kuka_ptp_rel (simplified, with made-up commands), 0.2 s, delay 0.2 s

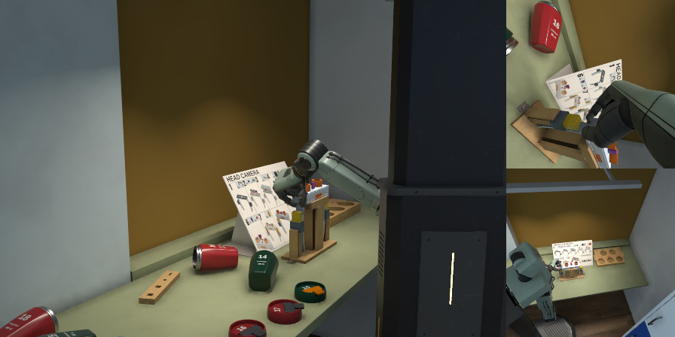R joints -63 -10 128 -37 -75 -16, 398 292 973, 60 -33 -73, 50 86 2, 5, tips 19 39 148, 22 73 150, 8 52 90, -14 48 80. Torso joints 720. Base. Camera -1144 350 1327, 99 5 -16, 5 -100 -1

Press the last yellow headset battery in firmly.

PTP_REL {A1 1.33, A2 0.52, A3 3.25, A4 4.40, A5 -0.65, A6 -6.76}
GRIP(20.7)
SET_thumb({thumb_x -0.7, thumb_y -7.3, thumb_z 0.0})
SET_index({index_x -1.6, index_y 6.9, index_z 0.0})
